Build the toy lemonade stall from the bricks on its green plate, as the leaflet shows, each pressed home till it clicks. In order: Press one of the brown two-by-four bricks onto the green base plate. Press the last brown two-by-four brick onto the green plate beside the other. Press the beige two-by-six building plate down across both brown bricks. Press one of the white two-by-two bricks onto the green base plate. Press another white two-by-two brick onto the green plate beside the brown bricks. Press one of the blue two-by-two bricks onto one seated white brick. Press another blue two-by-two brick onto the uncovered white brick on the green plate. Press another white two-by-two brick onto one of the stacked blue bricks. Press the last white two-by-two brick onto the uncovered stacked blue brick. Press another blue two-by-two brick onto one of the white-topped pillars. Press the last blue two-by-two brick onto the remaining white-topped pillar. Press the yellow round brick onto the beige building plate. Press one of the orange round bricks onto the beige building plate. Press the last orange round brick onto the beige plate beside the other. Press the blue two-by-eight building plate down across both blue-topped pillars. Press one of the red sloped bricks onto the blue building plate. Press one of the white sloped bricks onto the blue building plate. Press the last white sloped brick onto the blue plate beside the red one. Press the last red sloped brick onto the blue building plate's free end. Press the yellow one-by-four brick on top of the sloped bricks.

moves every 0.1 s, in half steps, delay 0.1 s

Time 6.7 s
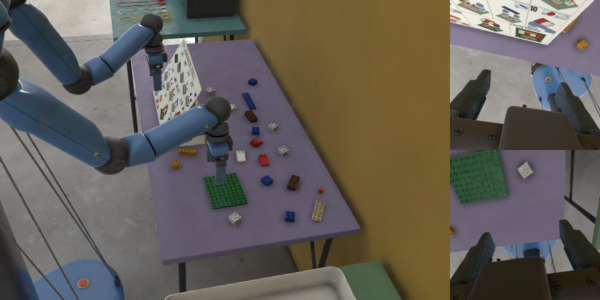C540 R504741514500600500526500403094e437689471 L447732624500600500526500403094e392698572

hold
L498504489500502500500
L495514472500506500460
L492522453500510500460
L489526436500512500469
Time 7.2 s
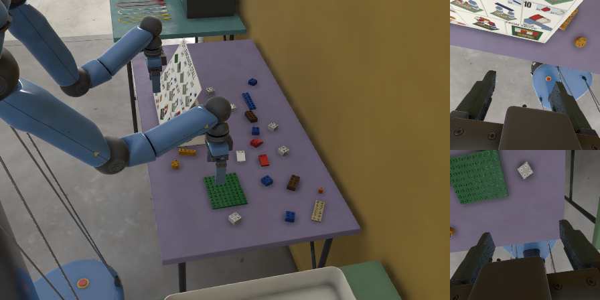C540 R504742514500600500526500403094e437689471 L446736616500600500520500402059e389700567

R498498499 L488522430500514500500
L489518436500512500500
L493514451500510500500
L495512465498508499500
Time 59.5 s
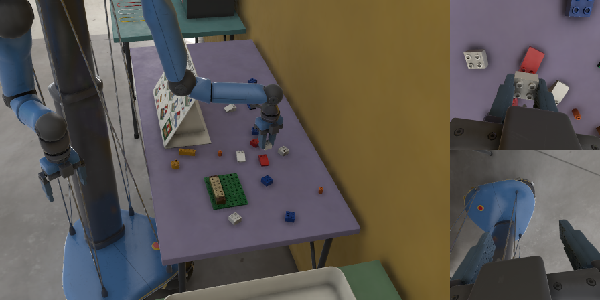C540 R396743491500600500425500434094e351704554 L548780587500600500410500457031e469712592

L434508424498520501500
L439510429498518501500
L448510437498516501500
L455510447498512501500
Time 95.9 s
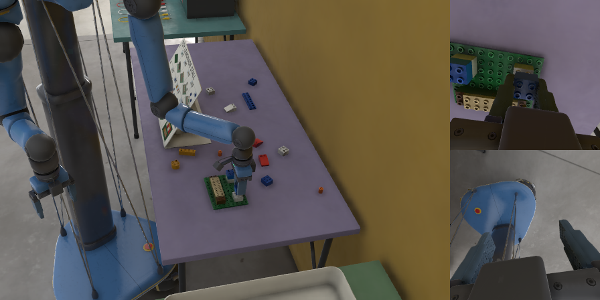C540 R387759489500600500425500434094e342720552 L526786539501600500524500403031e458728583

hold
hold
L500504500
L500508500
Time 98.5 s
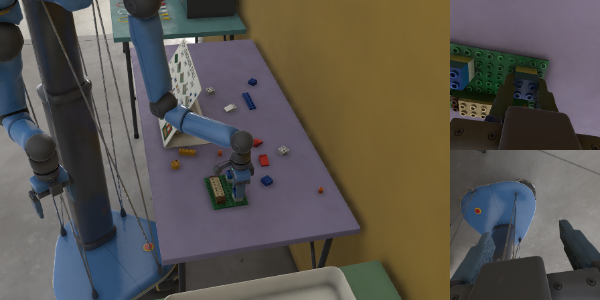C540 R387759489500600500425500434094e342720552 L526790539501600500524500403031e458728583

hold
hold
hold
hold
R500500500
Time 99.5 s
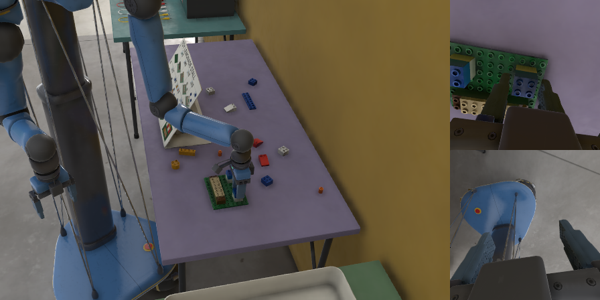C540 R387759489500600500425500434094e342720552 L526787540501600500525500403043e458728583

L522466532500494500500
L536474549501490502500
L547480566501486502500
L554488575500484500500
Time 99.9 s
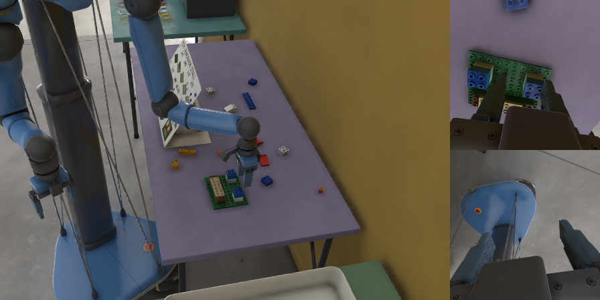C540 R387759489500600500425500434094e342720552 L535780553500600500534500406050e461728584

L559494580500484500500
L558498582500484500500
L558502582502482499500
L559506580502482499500
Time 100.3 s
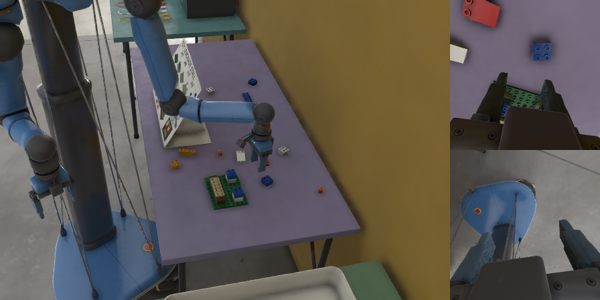C540 R387759489500600500425500434094e342720552 L546780569500600500544500410050e468727586

L559508580502484499500
L557512581502484499500
L557516581502482499500
L556520579500484500500
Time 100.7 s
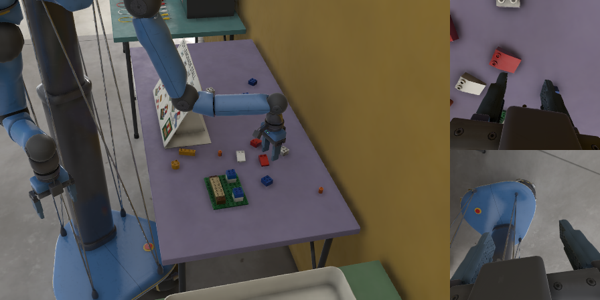C540 R387759489500600500425500434094e342720552 L559783587500600500556500417050e479723590

L554520575500486500500
L546518564502486499500
L539516552501488497500
L527514538501492497500
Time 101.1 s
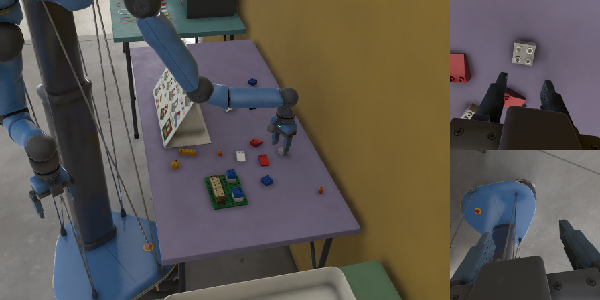C540 R387759489500600500425500434094e342720552 L570787601500600500564500423050e491718595

L518508525502494499500
L509504513
hold
hold
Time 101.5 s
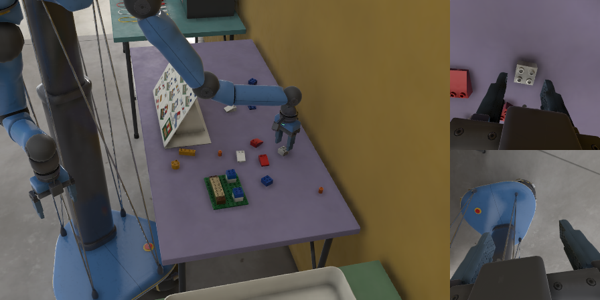C540 R387759489500600500425500434094e342720552 L572789605500600500566500425050e494716596

hold
L503510501500502500500
L505524504
L504528503
L500528500
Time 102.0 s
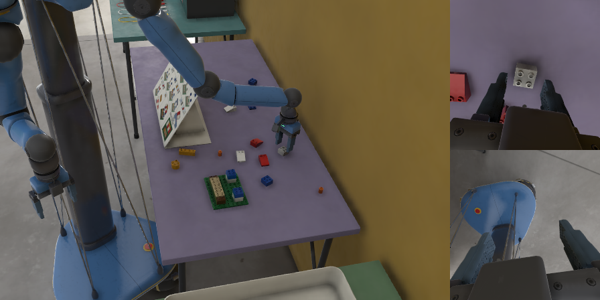C540 R387759489500600500425500434094e342720552 L573792605500600500566500425050e496714597

L500522500
L500516500
hold
hold
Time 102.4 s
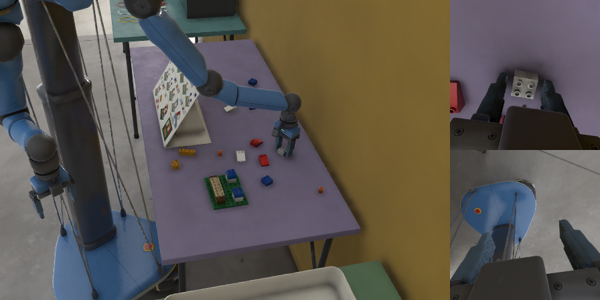C540 R387759489500600500425500434094e342720552 L573797605500600500566500424050e497713597

L500500500500500500460
L500500500500500500460
L500500500500500500460
hold
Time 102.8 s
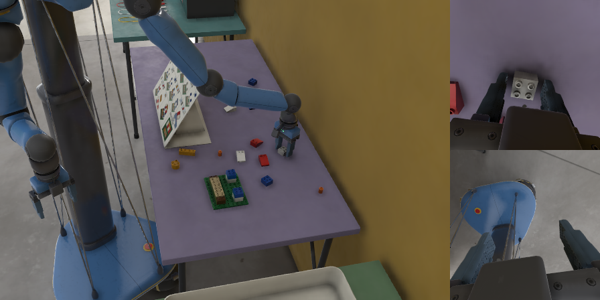C540 R387759489500600500425500434094e342720552 L573797605500600500566500424044e497713597

L498500501500500500460
L500498500500500500469
hold
hold
hold
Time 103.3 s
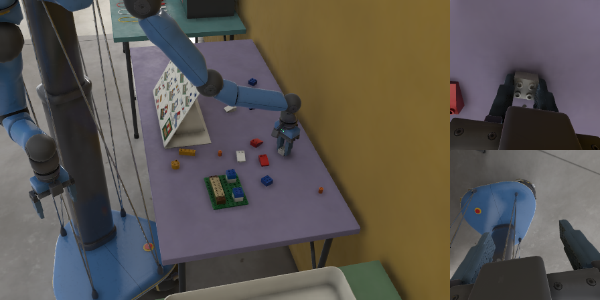C540 R387759489500600500425500434094e342720552 L573797605500600500566500424031e497713597

L498478501
L496458497
L488450491500502500500
L477452483500506500500
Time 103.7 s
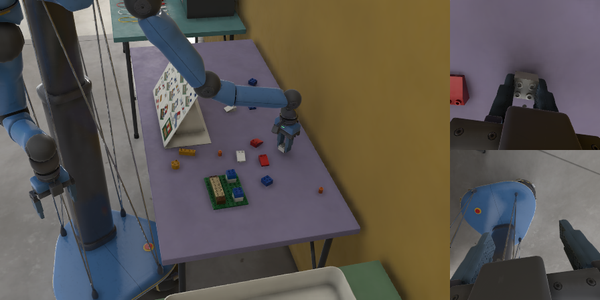C540 R387759489500600500425500434094e342720552 L572789604501600500565500424031e493716596

L460460467500512500500
L440470453498516501500
L428474443499518503500
L423476437501518502500
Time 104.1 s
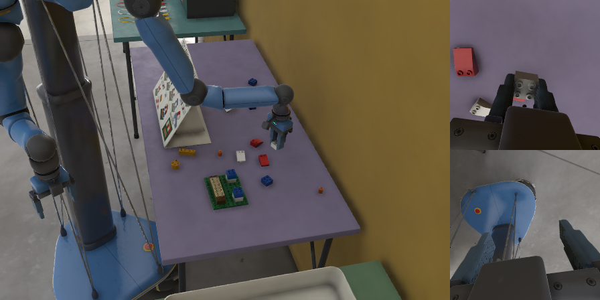C540 R387759489500600500425500434094e342720552 L560781595501600500556500417031e480723592

L420482436500520500500
L420486436498520501500
L420492436499520503500
L420496436501520502500
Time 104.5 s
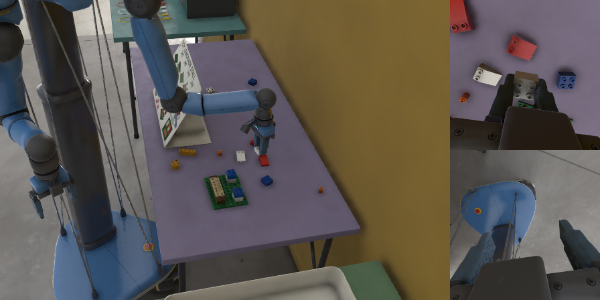C540 R387759489500600500425500434094e342720552 L542778581501600500543500410031e463728589

L420502436500520500500
L424506439498520501500
L435512447498516501500
L448514458498514501500
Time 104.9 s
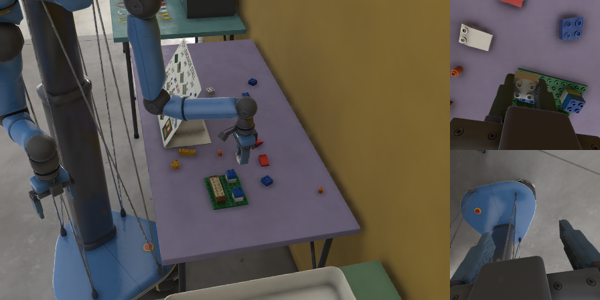C540 R387759489500600500425500434094e342720552 L526779568501600501530500405031e449729590

L461512469498510501500
L475508479498506501500
L487506489
hold
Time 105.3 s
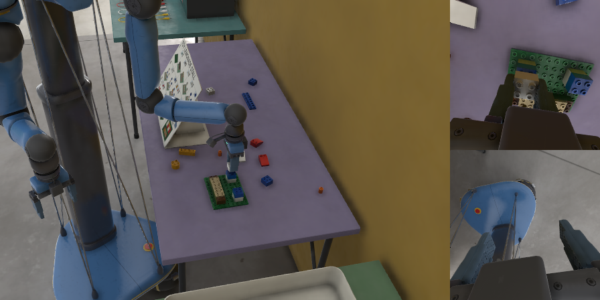C540 R387759489500600500425500434094e342720552 L520781563500600500525500403031e445730591

hold
hold
L497502499
L496508500
L497512499
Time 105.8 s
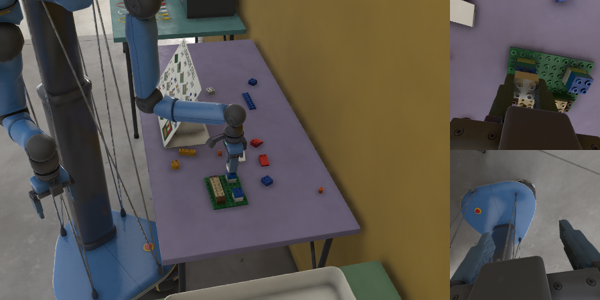C540 R387759489500600500425500434094e342720552 L519782563500600500525500403031e445729591

L500512500
L500508500
L501506502
L501506502
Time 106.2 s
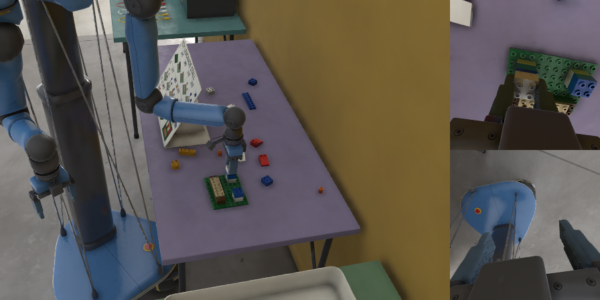C540 R387759489500600500425500434094e342720552 L519784563500600500525500403031e445729591

L500506500
L500506500
L500508500
L500512500
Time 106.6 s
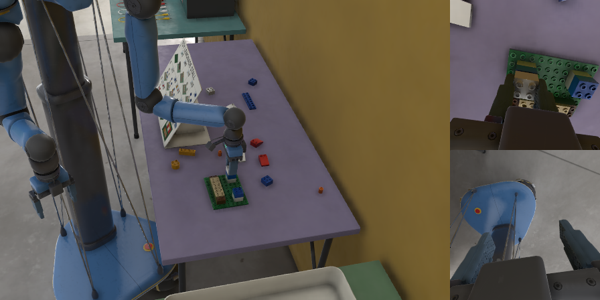C540 R387759489500600500425500434094e342720552 L519785563501600500525499403031e445729591

L500516500
L500514500
L500514500
L500516500
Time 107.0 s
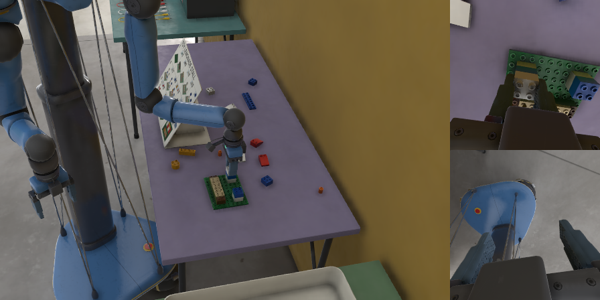C540 R387759489500600500425500434094e342720552 L519786563501600500525500403031e445729591

L500514500
L500510500
L500504500
hold
hold
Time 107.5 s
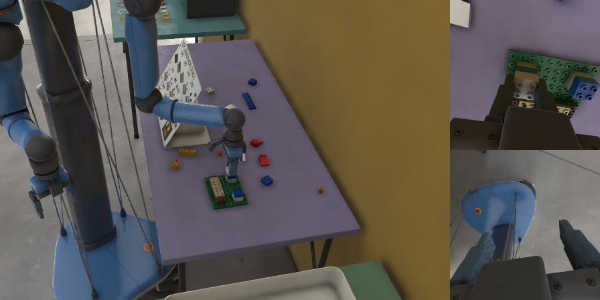C540 R387759489500600500425500434094e342720552 L520786563500600500525500403031e445730591

hold
L500504500500502500512
hold
hold
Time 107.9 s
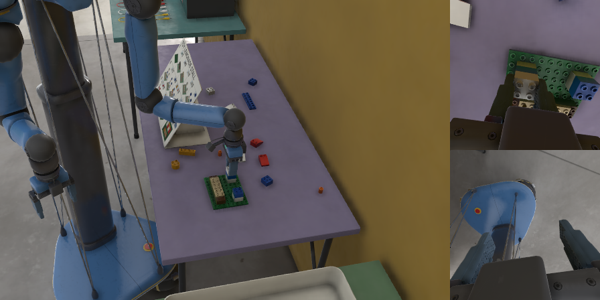C540 R387759489500600500425500434094e342720552 L520786563500600500524500403031e445730591

hold
hold
hold
hold
hold
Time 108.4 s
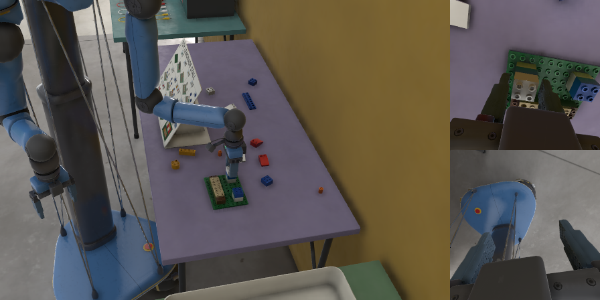C540 R387759489500600500425500434094e342720552 L520786563500600500524500403043e445730591

R500496500 L500496500
R500484500e500484500 L500484500e500484500
R500470500e498466501 L500468500e500466500
R500458500e500458500 L500456500e500458500
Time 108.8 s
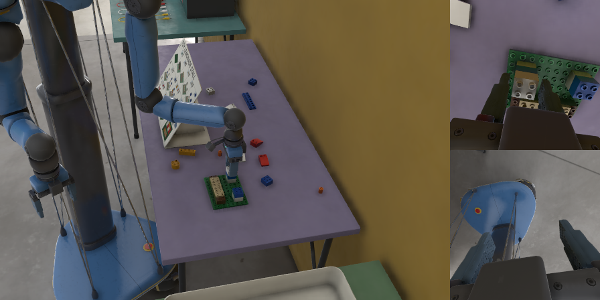C540 R387756489500600500425500434094e342717552 L520783563500600500524500403043e445726592

R498448501e501460497 L500448500e500460500
R500450500e501462497 L500450500e500460500
R500460500e500460500 L500460500e500460500
R500462500e500460500 L500464500e500460500
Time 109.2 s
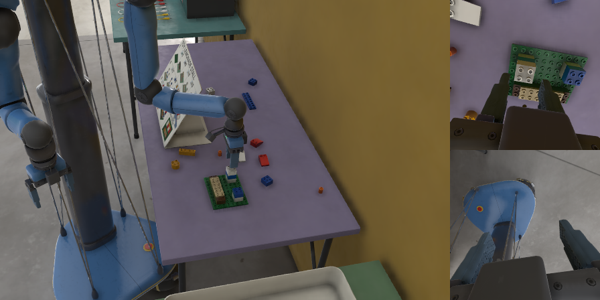C540 R387746489500600500425500434094e342708552 L519773563500600500524500403043e445717591

R500460500e500460500 L500462500e500460500
R500460500e500460500 L500460500e500460500
R500466500e498460501 L500464500e500460500
R500478500e497462504 L500478500e500464500
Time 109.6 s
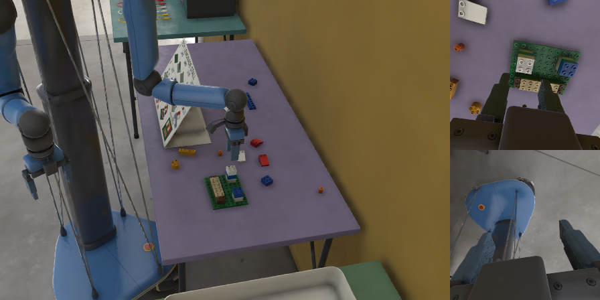C540 R387737489500600500425500434094e342699552 L520764563500600500524500403043e445708591

L500492500
hold
hold
hold
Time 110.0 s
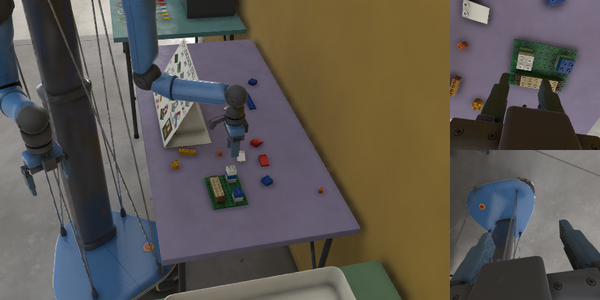C540 R387736489500600500425500434094e342696552 L520762563500600500524500403043e445705591

hold
L508502519500498500500
L517508541500496500507
L528514560500496500500
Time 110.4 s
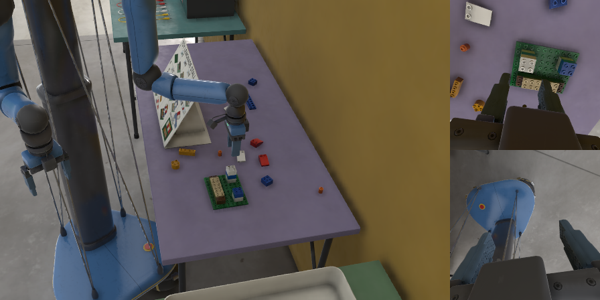C540 R387735489500600500425500434094e342696552 L521763567500600500525500403043e445706591

L535516574500496500500
L540518583502494499500
L541520589502494499500
L542520591502494499500
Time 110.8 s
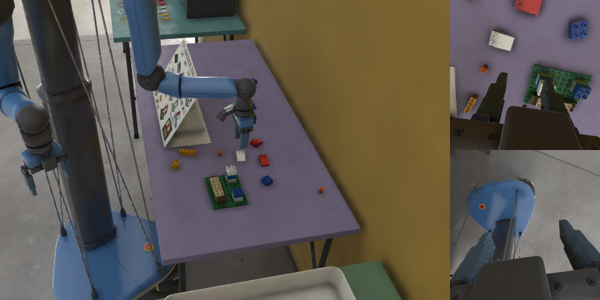C540 R387735489500600500425500434094e342696552 L531768588500600499529499404050e450705591

L540520592502494499500
L539518593502496499500
L536518592500496500500
L532520594500494500500
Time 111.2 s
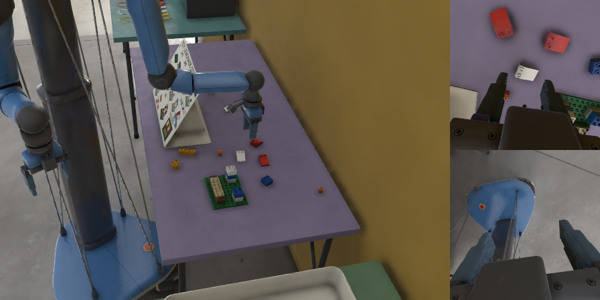C540 R387735489500600500425500434094e342696552 L538772606500600499533499405050e460704593

L529520596502494499500
L523520597502496499500
L516520598502496499500
L508518600503494501500
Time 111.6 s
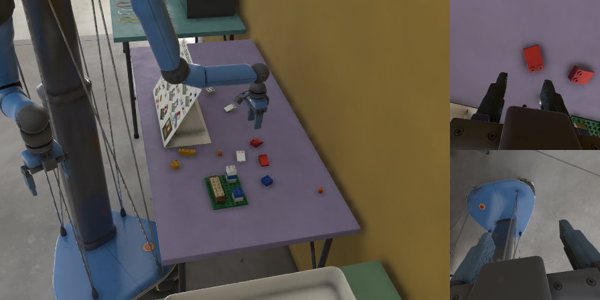C540 R387735489500600500425500434094e342696552 L544777627501600499536499407050e470702600

L500518600503494501500
L490518599502496499500
L479520596502496499500
L468520592500494500500
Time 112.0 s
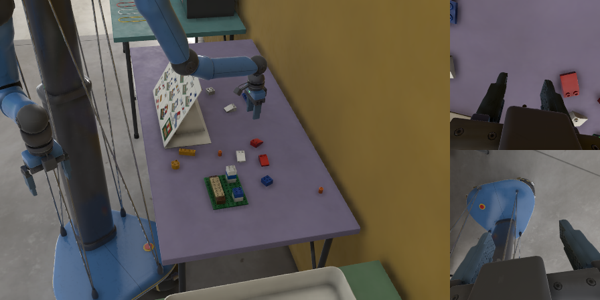C540 R387735489500600500425500434094e342696552 L541781649500600500540500408050e476698610

L459518588500494500500
L452518583502494499500
L445518575
L446516561501496502500
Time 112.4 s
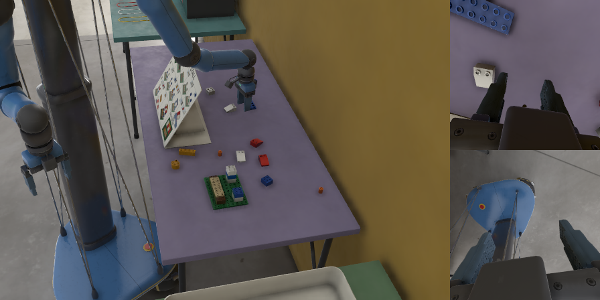C540 R387735489500600500425500434094e342696552 L531786668501600499543499410050e476696619

L454512550
L466510534502496499500
L477506521
L487502509
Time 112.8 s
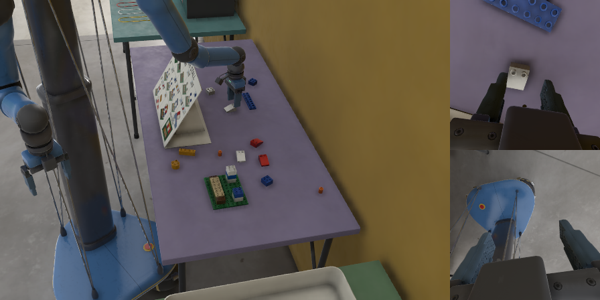C540 R387735489500600500425500434094e342696552 L523788676501600500546499411050e474695623

L495500503
hold
hold
hold
B497502501
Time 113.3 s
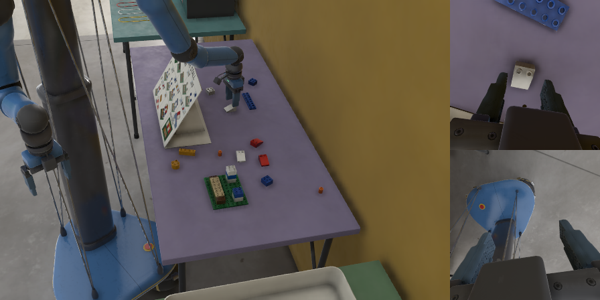C540 R387735489500600500425500434094e342696552 L522788677501600500546500411050e474695623

B493506504
B488511508
B483516510
L501504506498500501500 B479520512
